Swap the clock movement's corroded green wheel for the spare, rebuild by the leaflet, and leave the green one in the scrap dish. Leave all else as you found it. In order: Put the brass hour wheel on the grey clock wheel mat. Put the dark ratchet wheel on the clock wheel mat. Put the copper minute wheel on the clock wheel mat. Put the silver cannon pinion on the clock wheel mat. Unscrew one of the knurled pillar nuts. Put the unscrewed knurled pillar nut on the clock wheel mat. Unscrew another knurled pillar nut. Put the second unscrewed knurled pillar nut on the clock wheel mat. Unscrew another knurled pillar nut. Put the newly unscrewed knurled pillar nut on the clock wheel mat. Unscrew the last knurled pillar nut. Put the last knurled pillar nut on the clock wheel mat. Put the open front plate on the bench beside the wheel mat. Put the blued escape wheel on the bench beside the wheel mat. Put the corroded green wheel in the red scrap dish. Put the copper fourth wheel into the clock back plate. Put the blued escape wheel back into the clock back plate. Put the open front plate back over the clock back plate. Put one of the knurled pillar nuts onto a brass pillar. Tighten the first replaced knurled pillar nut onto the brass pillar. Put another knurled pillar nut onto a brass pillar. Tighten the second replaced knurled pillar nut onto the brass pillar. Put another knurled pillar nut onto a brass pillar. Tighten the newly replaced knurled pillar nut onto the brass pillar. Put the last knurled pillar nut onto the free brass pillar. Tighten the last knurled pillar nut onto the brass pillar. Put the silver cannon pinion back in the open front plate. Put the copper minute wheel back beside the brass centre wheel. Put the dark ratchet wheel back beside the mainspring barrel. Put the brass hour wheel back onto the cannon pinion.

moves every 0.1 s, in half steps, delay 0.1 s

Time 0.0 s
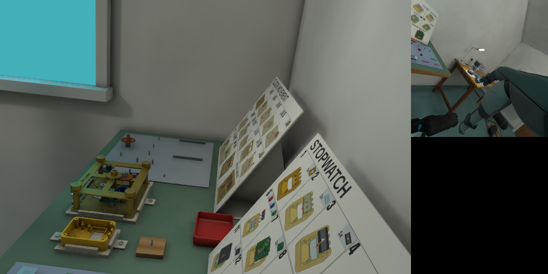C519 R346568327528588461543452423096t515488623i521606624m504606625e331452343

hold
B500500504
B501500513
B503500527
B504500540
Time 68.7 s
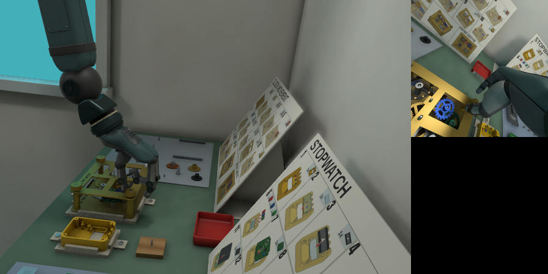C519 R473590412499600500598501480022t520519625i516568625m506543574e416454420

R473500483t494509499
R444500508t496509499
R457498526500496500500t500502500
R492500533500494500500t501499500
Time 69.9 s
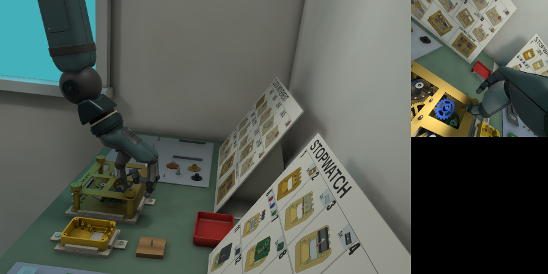C519 R472590412500600500598500480022t520519625i515568625m506543574e416454420

R510500473500504500500t494509499
Rt497510499
Rt499506499
Rt501501500
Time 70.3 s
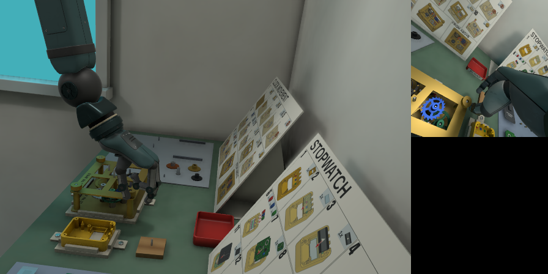C519 R474590408500600500597500478015t513526624i515569625m506543574e416454418

hold
Rt502498500
R479500505t502498500
R443500514
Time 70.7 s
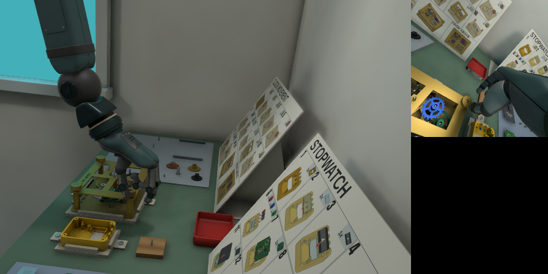C519 R473590408500600500597500478015t514526624i515569625m506543574e416454418

R445498523500498500500t501498500
R478500531500494500500
R501502536500492500500
R500502542500492500500
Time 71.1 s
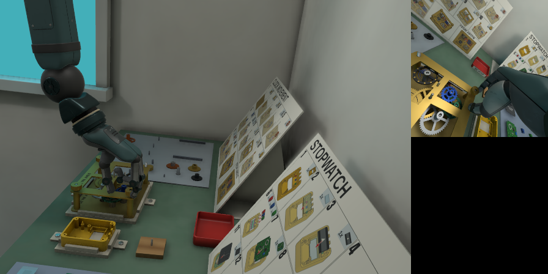C519 R466590413500600500598500480020t515524624i514575626m506543574e415452419

R512500531501494502500i502492499
R548500505i501490499
R556500482500502500500
R523502471500504500500i500499500
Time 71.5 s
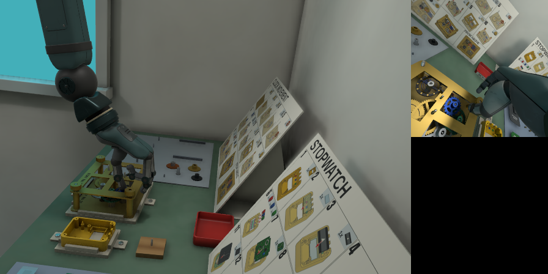C519 R472590416500600500599500483017t515524624i515568625m506543574e416453422

R500498466500506500500i500501500
R502498462499508498500t496505500i500502500
R489500471499506498500t495508499
R452500495t496510499
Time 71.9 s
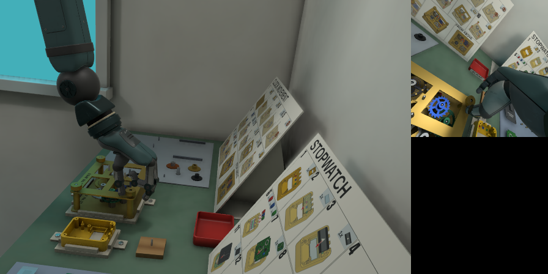C519 R473590410500600500598500479024t517517625i515568625m506543574e416454419

R445500520500500500500
R476498532500496500500t501500500
R500500534500492500500
R499502540500490500500i501495500
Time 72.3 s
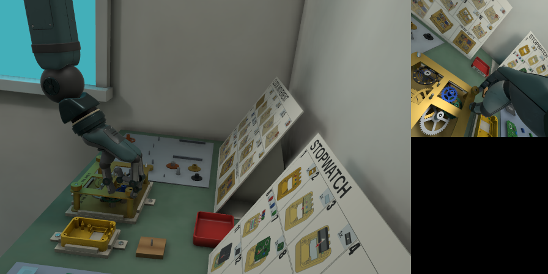C519 R465590413500600500598500480018t514526624i514575626m506543574e415452419

R513502532i502492499
R547500508t500499500i502489499
R554500483501502502500i501494499
R523500471501504502500i500499500
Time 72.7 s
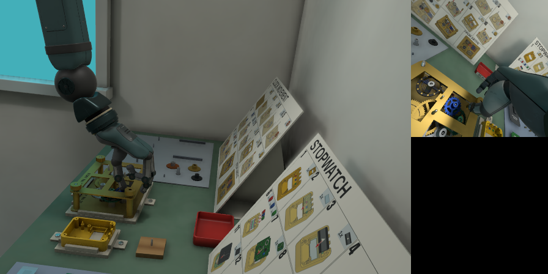C519 R472590416500600500599500483016t515525624i516568625m506543574e416453422

R501498464499506498500i499502500
R501498460499508498500
R489500471t494507499
R452500495t496510499
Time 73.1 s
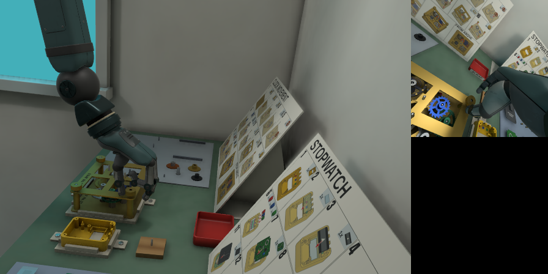C519 R472590409500600500598500478023t516519625i515569625m506543574e416454419

R444500518t499505499
R476498532500496500500t501501500
R503500535500492500500t501499500
R500502542500490500500
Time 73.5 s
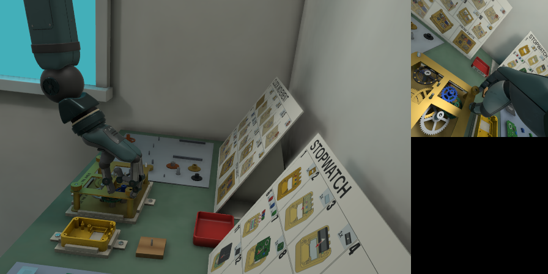C519 R465589413501600500598499480018t514526624i514575626m506543574e415452419

R511502532i502492499
R546500506i502490499
R556500482501502502500
R523500471501504502500i500500501
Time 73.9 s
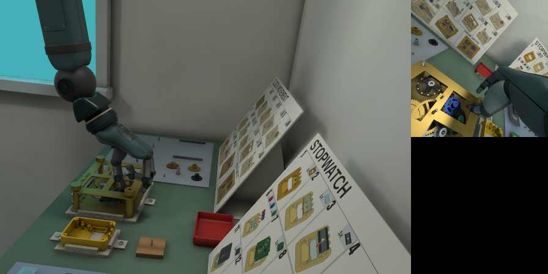C519 R472590416500600500599500483016t515525624i516568625m506543574e416453422

R500498466500506500500t499501500
R501498460499508498500t496504500
R489500471t496507499
R453500497t499508499
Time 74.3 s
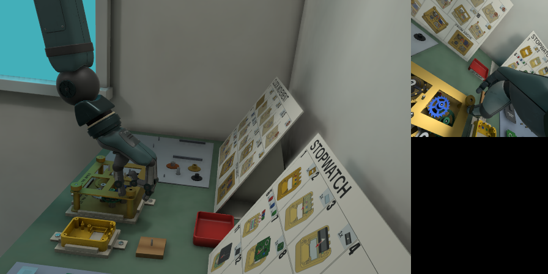C519 R473590409500600500598500478020t514521625i516569626m506543574e416454419

R445500520t500503499
R477500529500496500500t501500500
R500500534500492500500i500500499
R499502540501492502500i501496499
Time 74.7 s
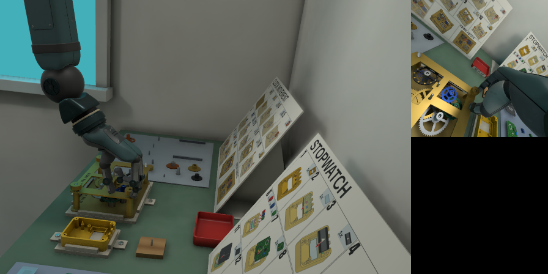C519 R466590413501600500598499480018t515526624i515574626m506543574e415452419

R512500531501494502500t500499500i501493498
R548500505i500491498
R555500480500502500500i500496499
R522502469500504500500i500500501
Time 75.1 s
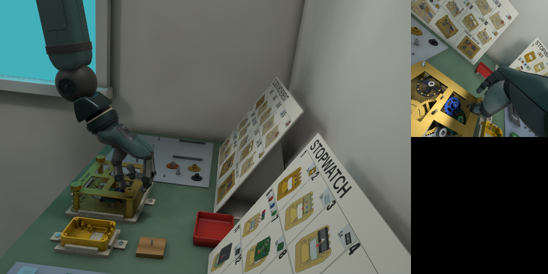C519 R472590416500600500599500483016t515525624i515568624m506543574e416453422

R500498466500506500500
R501498460500508500500
R489500471499506498500t497507499
R453500497t499508500
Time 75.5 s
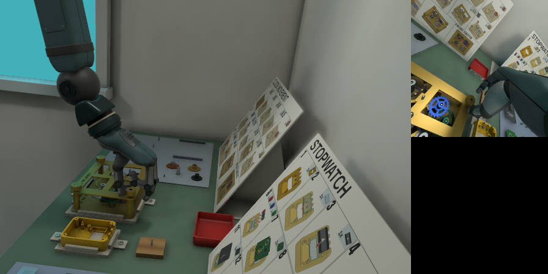C519 R473590409500600500598500478020t514521624i516569626m506543574e416454419

R444498521500500500500t500503500
R475498530500496500500t501500500
R512502523500494500500
R526504508i501495499
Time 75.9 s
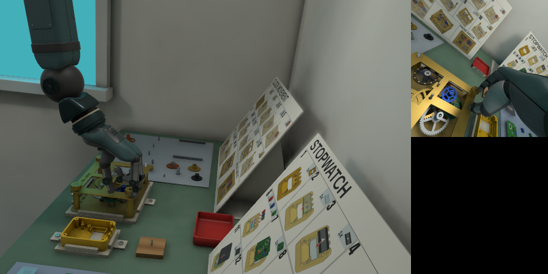C519 R466589413500600500598500480018t515525624i514574626m506543574e415452419

R520500500t500499500
R512496499
R504496499
hold
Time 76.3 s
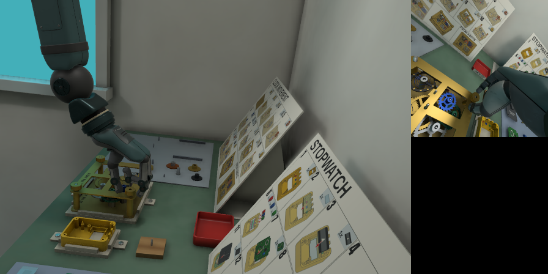C519 R469589413500600500598500480017t515525624i515569625m506543574e415453420

Ri499500500
Rt500504500i500496500
hold
Rt500504500i500495500
Rt500504500i500495500
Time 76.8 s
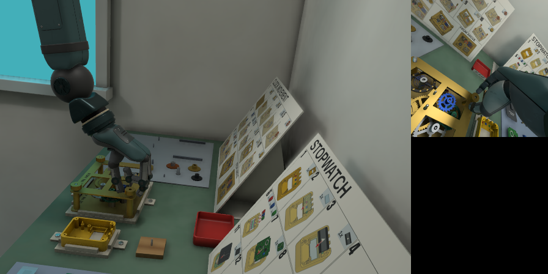C519 R469589413500600500598500480013t515527624i515566625m506543574e415452420

Rt500504500i500495500
Rt500504500i500495500
Rt500502499i500496499
Rt500507498i501492497m500500498
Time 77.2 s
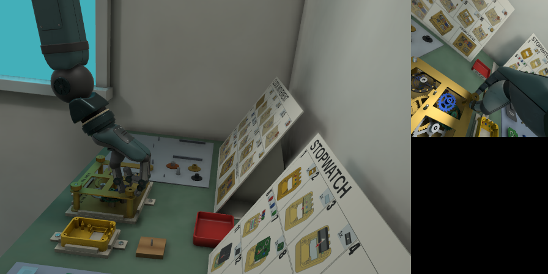C519 R469589413500600500598500480009t515530625i515563626m506543574e415452420

Rt501512496i502488495m500500497
Rt501513496m500500497
Rt501513496i502488496m500500497
Rm500500497
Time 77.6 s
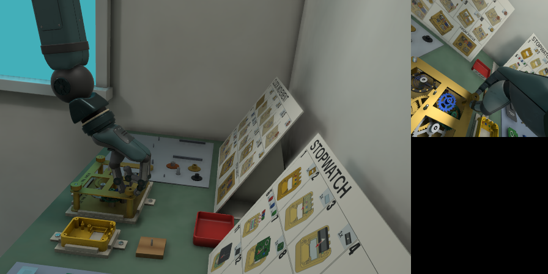C519 R469589413500600500598500480007t515530624i515561625m506544571e415452420

Rm500500497
Rm500500497
hold
Rm500500497
hold
R500498500t501511497i502488497m500500497
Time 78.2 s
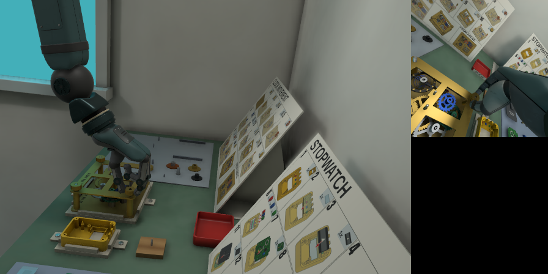C519 R469589413500600500598500480007t515531624i515562625m507544567e415452420

R500484500t501510497i501490497m500500497
R500468503t501509498m500501498
R500460517500496500500i501491497
R501460536500492500500t501508498
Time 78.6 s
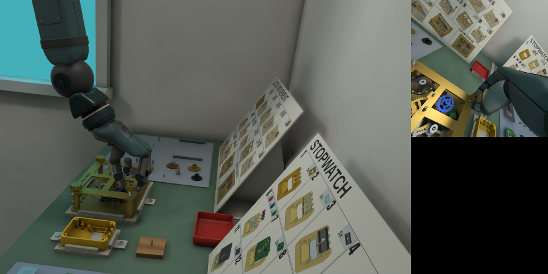C519 R469586413500600500598500480007t515531624i515562625m507544563e414449420

R504470564500486500500i501492498
R504482588500480500500
R506492601500478500500t501508498i501493498
R504500605501478502500
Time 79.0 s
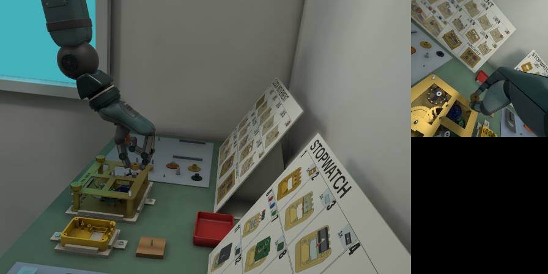C519 R470579426501600500600499491008t515530624i515562625m507545563e412444428

R506504607501478502500
R506508607500478500500
R505522603500480500500
R504540591500482500500
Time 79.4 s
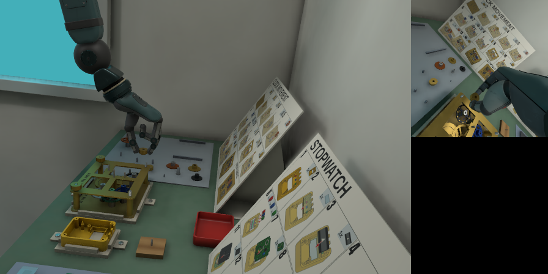C519 R471580448500600500600500508008t515530624i515562625m507545563e412445440

R502566560502488499500
R501582529
R498576511
R498558504500500500500
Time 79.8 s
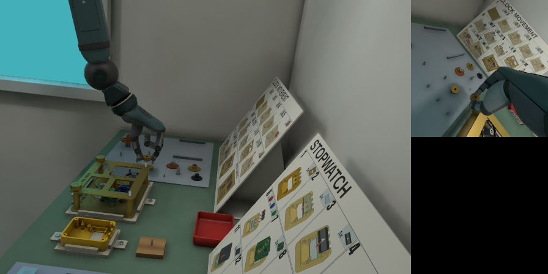C519 R471593461500600500599500517008t515530624i515562625m507545563e418457448

R498538501
R500522500t501506499i501495499
R502510499t500502500i500498500
Rt500499500i500501500
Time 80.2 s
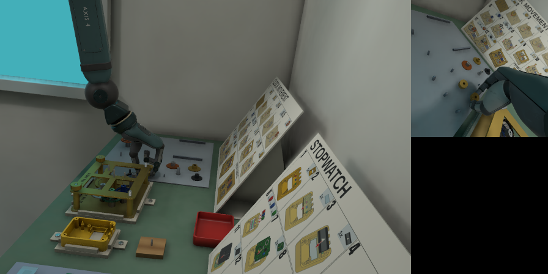C519 R471603462500600500599500517008t515530624i515562625m507545563e421465449

Rt500497500i500503500
Rt500495500i500505500
hold
Ri500503500m500500502
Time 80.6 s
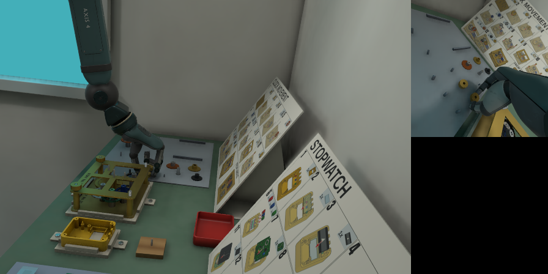C519 R471603462500600500599500517012t515528624i515564626m507545563e421465449

Ri500502500m500500506
hold
Rm500500506
Rm500500502
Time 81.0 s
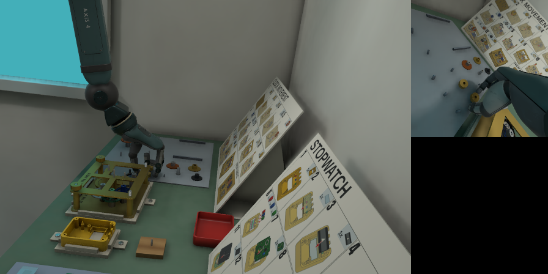C519 R471603462500600500599500517017t515525624i515569626m507545568e421465449

Rm500500502
Rm499500502
hold
Rm500500502
R498498501
R498488501
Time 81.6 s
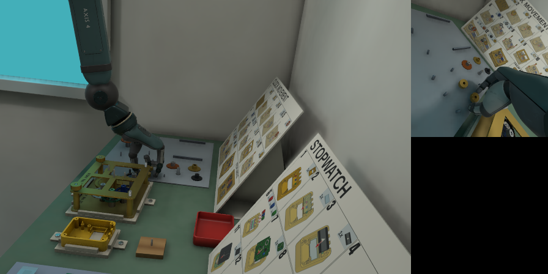C519 R471603462500600500599500517017t515524624i515569626m506544572e421465449

R500474500m500499501
R502448499
R498426497m500499501
R487416482500504500500
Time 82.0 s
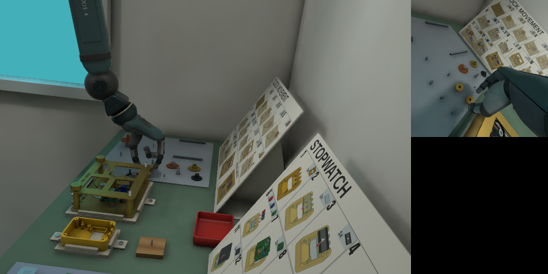C519 R471595462500600500599500517017t515524624i515569626m506543573e419460449

R475424462500508500500
R459454436500512500500
R445484417500518500500
R441498407500520500500
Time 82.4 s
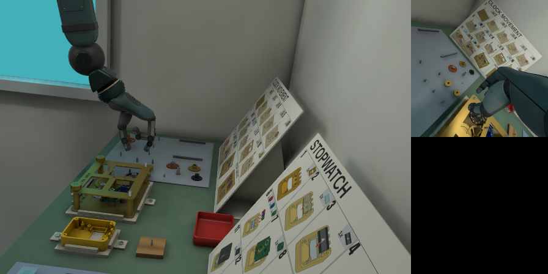C519 R464581451501600500600499510017t515524624i515569626m507543574e412445443

R439500406498522501500
R437500402500524503500
R439500401498524501500
R442502406498524501500
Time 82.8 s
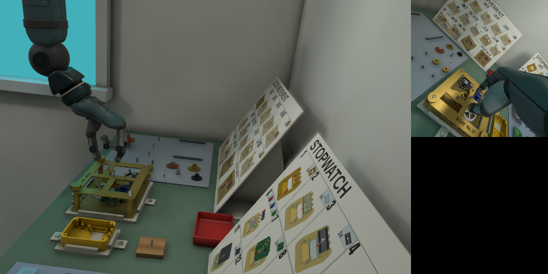C519 R451581431500600500600500492017t515524624i515569626m507543574e411441432

R448506417500524500500
R462512441500516500500
R479518464498508501500
R492514481498504501500
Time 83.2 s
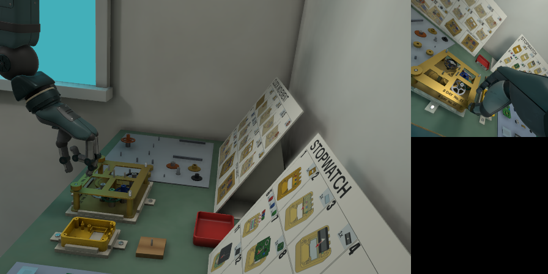C519 R442582417500600500598500479017t515524624i515569626m507543574e409442420

hold
hold
hold
hold
hold
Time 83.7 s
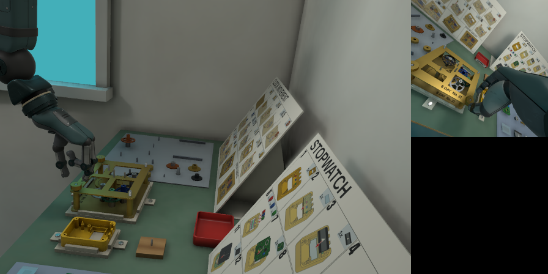C519 R441584415500600500597500477017t515524624i515569626m507543574e410443418

hold
R498512501
R498524501
R500526500
R500522500
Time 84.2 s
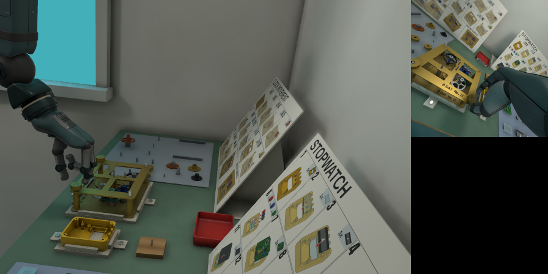C519 R441587415500600500597500477017t515524624i515569626m507543574e411446418

R488512504
R477504512500498500500
R478500524500494500500
R492500530500492500500
